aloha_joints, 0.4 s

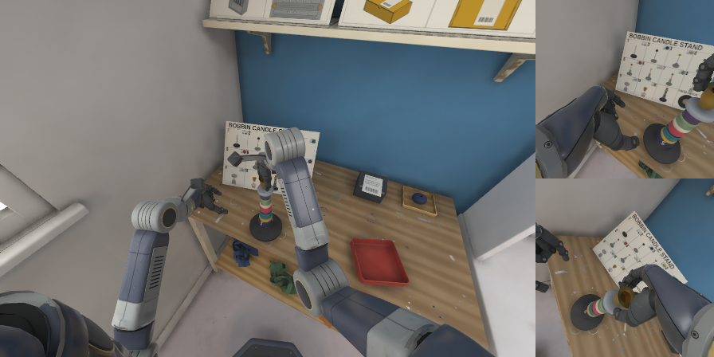R joints -33 50 3 83 -9 -97 8, 548 58 266, -1 1 -100, 95 31 0, 39, tips 15 20 124, 24 73 125, 6 74 125, -10 41 62, -22 40 56. L joints 65 15 -58 116 25 -72 44, 505 201 198, 30 -57 -77, -88 -48 0, 44, tips 15 -6 125, 15 -87 125, 6 -43 75, -10 -40 66, -21 -39 60. Torso joints 601. Base. Camera 115 9 706, 71 7 -70, 10 -100 0
[1.136, 0.270, -1.010, 2.018, 0.439, -1.250, 0.771, 0.45, 0.015, -0.006, 0.125, 0.015, -0.087, 0.125, 0.006, -0.043, 0.075, -0.010, -0.040, 0.066, -0.021, -0.039, 0.060, -0.577, 0.877, 0.061, 1.451, -0.165, -1.687, 0.139, 0.40, 0.015, 0.020, 0.124, 0.024, 0.073, 0.125, 0.006, 0.074, 0.125, -0.010, 0.041, 0.062, -0.022, 0.040, 0.056, 0.601, 0.000, 0.000, 0.000]

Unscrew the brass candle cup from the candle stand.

[1.135, 0.270, -1.010, 2.018, 0.439, -1.250, 0.771, 0.45, 0.015, -0.007, 0.125, 0.015, -0.087, 0.125, 0.006, -0.043, 0.075, -0.010, -0.040, 0.066, -0.021, -0.039, 0.060, -0.723, 1.003, 0.025, 1.195, -0.647, -1.862, 0.903, 0.35, 0.015, 0.023, 0.124, 0.024, 0.072, 0.125, 0.006, 0.072, 0.125, -0.010, 0.040, 0.065, -0.022, 0.039, 0.059, 0.601, 0.000, 0.000, 0.000]
